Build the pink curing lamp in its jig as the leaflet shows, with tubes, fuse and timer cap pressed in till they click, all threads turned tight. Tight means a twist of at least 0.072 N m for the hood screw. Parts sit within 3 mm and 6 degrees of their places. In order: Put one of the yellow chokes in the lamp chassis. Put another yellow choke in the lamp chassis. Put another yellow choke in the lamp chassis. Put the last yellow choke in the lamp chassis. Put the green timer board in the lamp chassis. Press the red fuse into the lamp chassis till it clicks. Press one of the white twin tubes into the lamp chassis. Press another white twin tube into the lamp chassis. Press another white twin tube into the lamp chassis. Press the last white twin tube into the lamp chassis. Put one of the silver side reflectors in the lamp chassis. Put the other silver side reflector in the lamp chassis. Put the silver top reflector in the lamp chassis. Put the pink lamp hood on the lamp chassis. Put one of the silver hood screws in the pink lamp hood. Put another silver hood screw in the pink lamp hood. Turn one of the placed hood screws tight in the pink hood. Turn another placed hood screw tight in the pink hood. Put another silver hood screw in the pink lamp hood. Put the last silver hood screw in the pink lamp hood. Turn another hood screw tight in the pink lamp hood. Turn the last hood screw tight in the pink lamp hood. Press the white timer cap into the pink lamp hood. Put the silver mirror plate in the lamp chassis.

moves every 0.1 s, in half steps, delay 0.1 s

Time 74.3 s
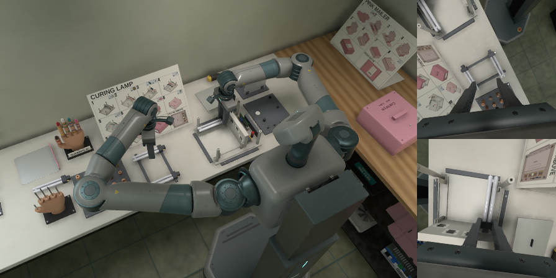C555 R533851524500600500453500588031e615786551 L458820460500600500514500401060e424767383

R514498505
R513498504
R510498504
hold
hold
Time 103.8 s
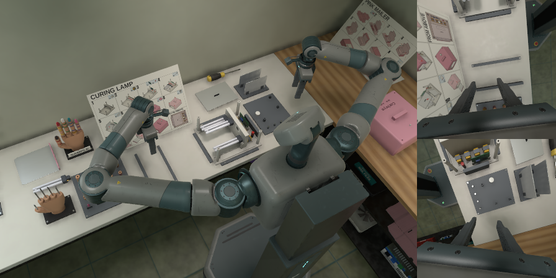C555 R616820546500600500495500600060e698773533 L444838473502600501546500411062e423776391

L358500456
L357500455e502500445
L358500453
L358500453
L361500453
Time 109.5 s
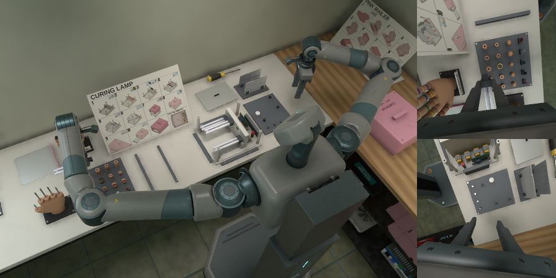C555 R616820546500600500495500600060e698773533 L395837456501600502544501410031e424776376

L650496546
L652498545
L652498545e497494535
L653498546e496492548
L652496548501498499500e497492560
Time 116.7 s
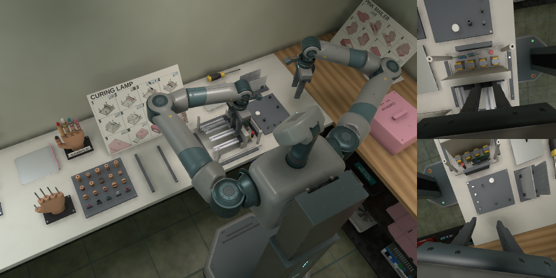C555 R616820546500600500495500600060e698773533 L547845506499600500547500412041e469775476

L497498494
hold
hold
hold
hold
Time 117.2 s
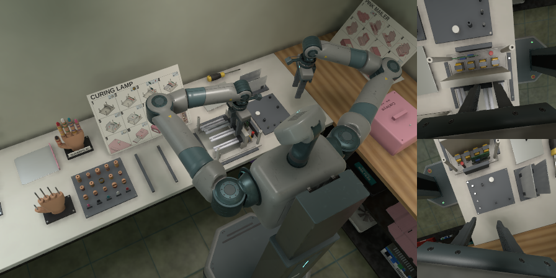C555 R616820546500600500495500600060e698773533 L547845506500600500547500412037e468775476

hold
hold
R488502508500496500478 L497480497
R472508518500490500500 L497460497
R452516534500484500500 L494444495
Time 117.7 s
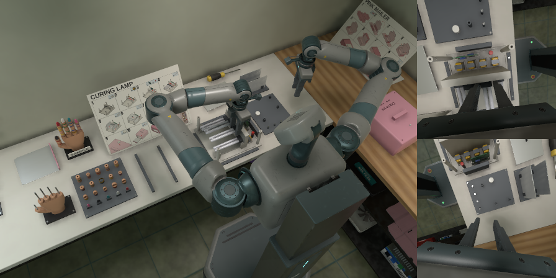C555 R615821547500600500493500600038e696773535 L546842506500600500547500412037e467773475

R437522548500478500500 L484442491500498500500
R420528563500472500500 L465452479500492500500
R407532572503466500500 L442462468500486500523
R400536576503464500500e399512548 L415472451500480500500
R398534578501464501500 L393476439500474500500
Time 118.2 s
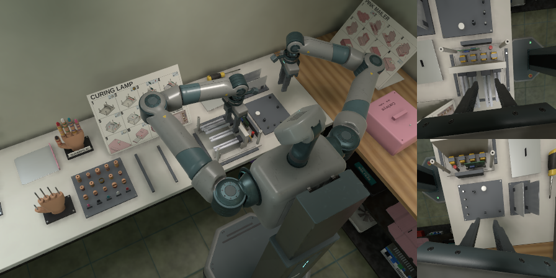C555 R596828563500600500470501595038e679776544 L535832500500600500555500416060e459767468

R409530571501468501500 L377476430500470500500
R423526560501474501500 L368478427500468500500e397492375
R442520545503480500500 L367478426500468500500e404490365
R459512530503486500500 L365480425499468501500
R478506515 L367480423499468501500
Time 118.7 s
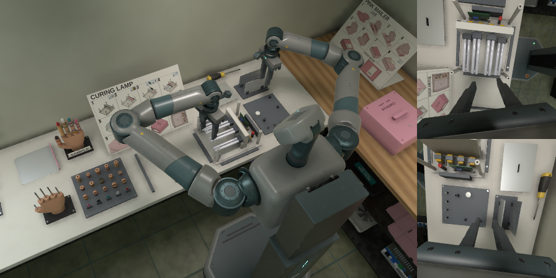C555 R582833574501600499455501589038e663777550 L510828487501600501571500430060e438765441

R492502506501496501500 L365478425499468501500
L367478426499468501500
L367478426499468501500e454504343
L368480427499468501500
L370480429500468500500
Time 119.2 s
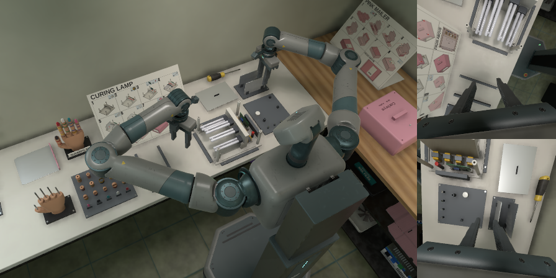C555 R581834575500600500453500588038e662778550 L478824469500600501587500451060e425766407

L380480433499470501500
L394482440499474501500
L419486455499480501500
R501498499 L444490470499486501500
L470494483
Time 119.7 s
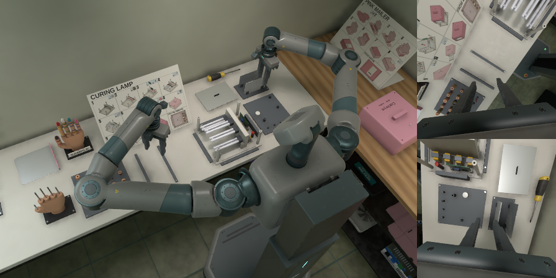C555 R581834574500600500453500588038e662778550 L458821459501600500594499466060e424770383

hold
hold
L501498499
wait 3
L504498498
R503498500 L506498500
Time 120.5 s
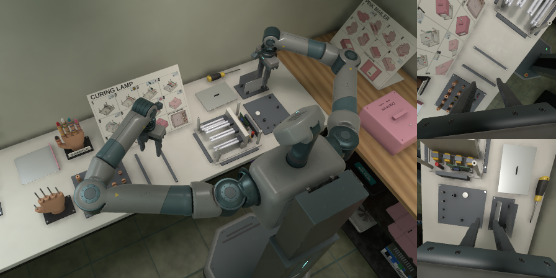C555 R581833574500600500453500588038e661778550 L457821458500600500594500467060e424770382

hold
L503498500
hold
hold
R496506510500500500486
R488512522
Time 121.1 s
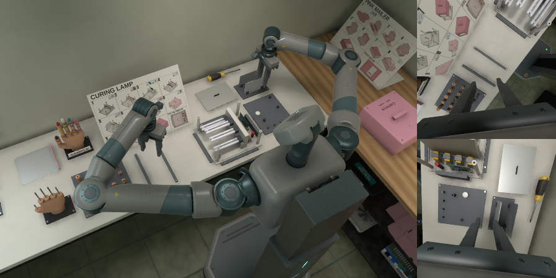C555 R580834575500600500453500588024e661778550 L458821459500600500594500467060e424770382

R480522536
R478526542
R483530536
R488530525501498501500
R495530512
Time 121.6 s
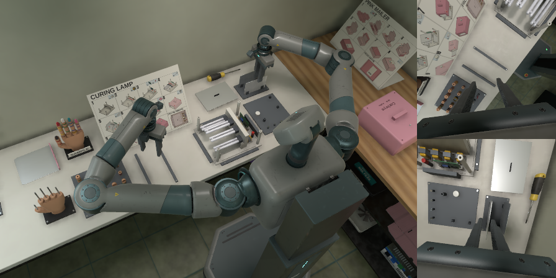C555 R576840583500600499453501588024e655780551 L458821459500600500594500467060e424770383

R499530504
R500530500
R501526499
R501518499
hold
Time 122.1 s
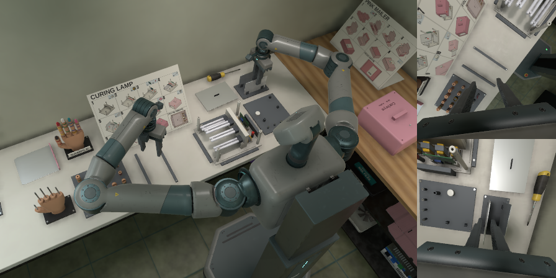C555 R576846583500600500452500588024e655783551 L458821459500600500594500467060e424770382

hold
hold
R501498499500500500476
hold
hold
hold
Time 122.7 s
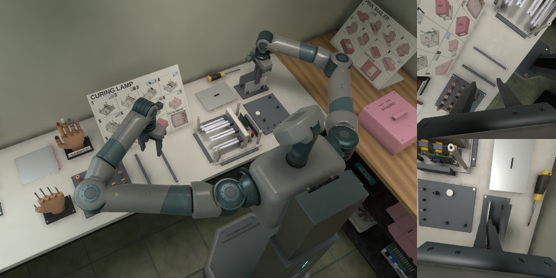C555 R576846583500600500452500588001e655784551 L458821459500600500594500467060e424770382

hold
hold
R503480497
R503462497
R498444493
R492438488
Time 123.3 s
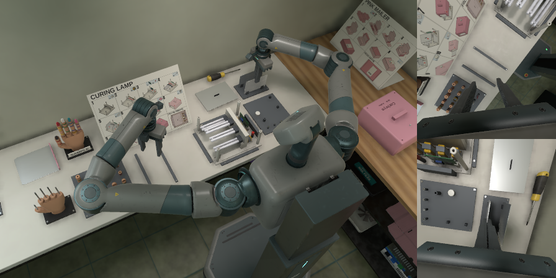C555 R576840583500600500452500588001e655781551 L458821459500600500594500467060e424770382

R476444470
R457454452
R436458430
R420456415
R411454404
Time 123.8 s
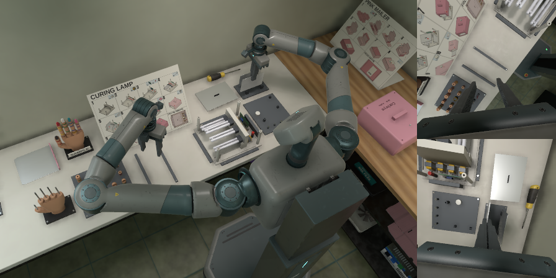C555 R566831572500600500452500588001e648777553 L458821459500600500594500467060e424770382

R408452399e418468503
R407452398 Le500494500
R408452396
R407452398
R407456398e399448486
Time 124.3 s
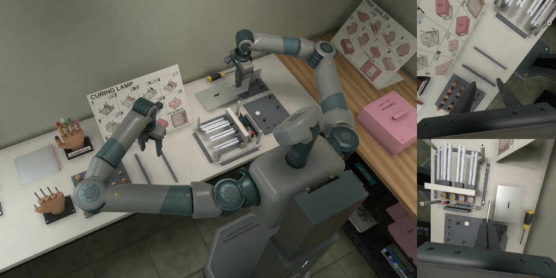C555 R545821551500600500452500588001e629769553 L458821459500600500594500467060e424769382

R405464396e396446480
R407474398
R413484403
R426494415
R444500434
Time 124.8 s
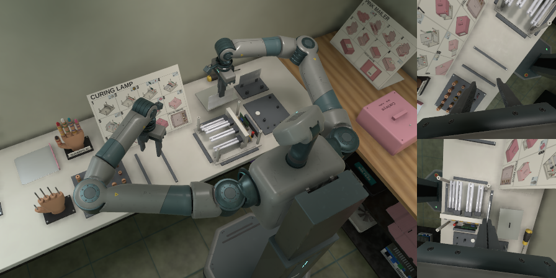C555 R524816528501600500452500588001e607761548 L457821458500600500594500467060e424769382

R463504455
R484512477
R500520492
R507518498
hold
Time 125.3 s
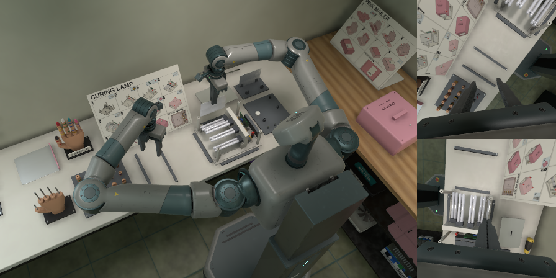C555 R521819524500600500452500588001e602762546 L458821459500600500594500467060e424769382

hold
hold
R503514500
R504530498
R506552500
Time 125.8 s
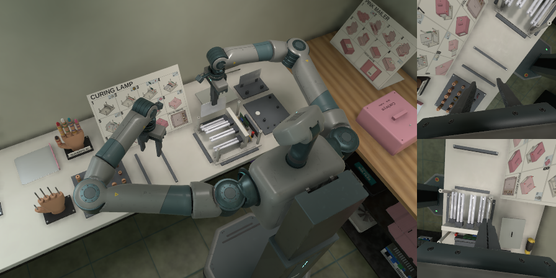C555 R521822524500600500452500588001e603764547 L458821458500600500594500467060e424769382

R504560498
R504558498
R506544497
R504524498
R504510498
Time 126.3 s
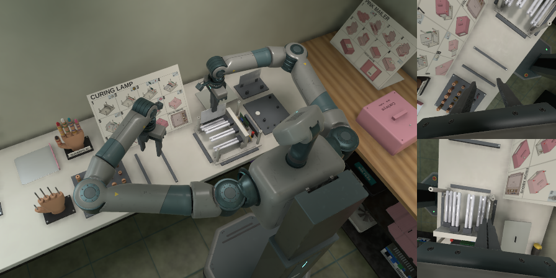C555 R521833524500600500452500588001e603771548 L458821459500600500594500467060e424769382

hold
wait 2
R503500500
R504504501
R506510503
R507512501
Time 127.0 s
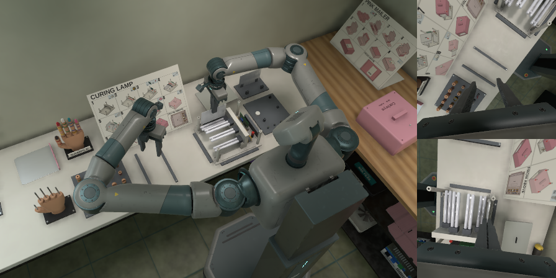C555 R522834524500600500452500588001e603771548 L458821459500600500594500467060e424769382

R506512500
R506512500
R504512498
R503512500
R501512499
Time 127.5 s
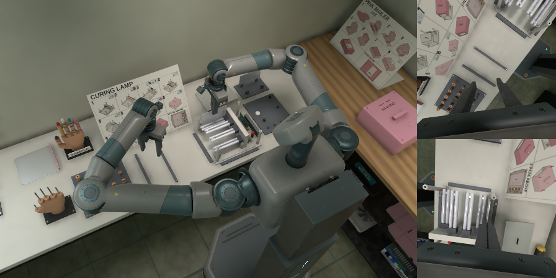C555 R522837524500600500452500588001e604773548 L458821459500600500594500467060e424769382

R501512499
R501512499
R503512500
R503512500
R503512500
